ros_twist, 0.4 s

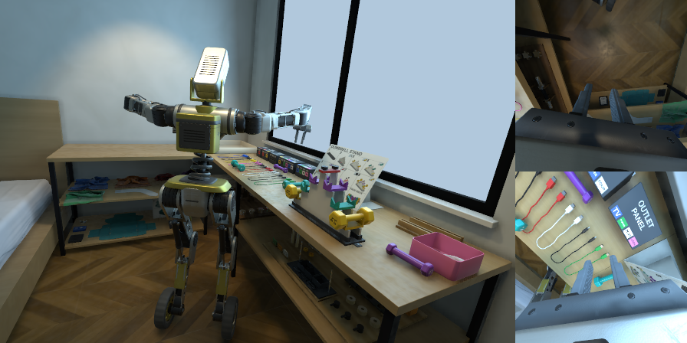R 521 -477 254, -2 12 -99, 16 -98 -12, 32. L 420 272 180, 0 0 -100, -20 98 0, 32. Base. Camera -1172 -369 471, 96 8 -25, 11 -99 8

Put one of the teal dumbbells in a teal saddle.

right_twist: {linear: {x: -0.003, y: -0.002, z: 0.000}, angular: {x: 0.00, y: 0.00, z: 0.00}}
right_gripper: {position: 0.032}
left_twist: {linear: {x: 0.003, y: -0.002, z: 0.000}, angular: {x: 0.00, y: 0.00, z: 0.00}}
left_gripper: {position: 0.032}
cmd_vel: {linear: {x: 0.000, y: 0.000}, angular: {z: 0.109}}
